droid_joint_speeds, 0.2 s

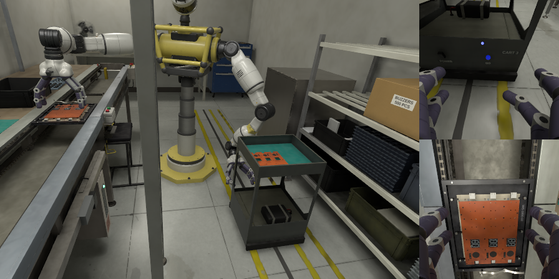R joints 89 41 -80 76 -95 97 -82, 854 -432 832, 5 0 -100, 44 -90 3, 183, tips 29 -105 236, 29 104 236, -29 102 235, -29 -104 234. L joints 22 41 -123 84 -32 -92 -111, 294 563 148, 76 40 -51, 47 -88 1, 201, tips 29 115 234, 29 -112 234, -29 -112 234, -29 46 235. Torso joints 479. Camera 1899 676 1287, -87 -21 -44, -26 96 5

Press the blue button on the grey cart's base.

[0.09, 0.42, 0.10, 0.93, -0.18, -0.15, 0.47, 0.09, 0.000, -0.001, -0.005, 0.000, 0.000, 0.000, 0.000, 0.010, -0.005, 0.000, 0.000, 0.000, -0.04, -0.03, -0.03, -0.11, -0.05, 0.01, 0.02, 0.00, 0.000, 0.000, 0.000, 0.000, 0.000, 0.000, 0.000, 0.000, 0.000, 0.000, 0.000, 0.000, 0.000]
